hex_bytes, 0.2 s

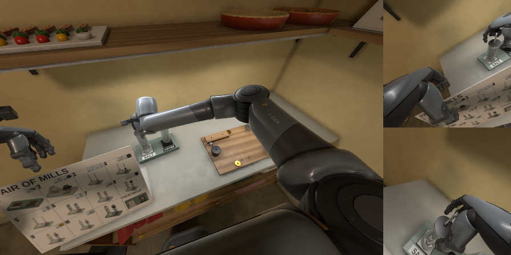R -265 487 428, -12 99 -11, -60 2 80, 41, tips 17 7 123, 27 84 125, 6 45 69, -13 40 62. L -448 342 191, 18 94 -30, 50 -35 -79, 59, tips 17 -9 124, 27 -85 125, 6 -85 125, -16 -85 121. Base. Head -16 47. Camera 679, 0 73 68, 100 0 0

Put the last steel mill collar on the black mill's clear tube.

7E58057D980080080095E8008008008008008008007FC825803804818800800800800800800607800800800800800800800800800800800800800800800800800
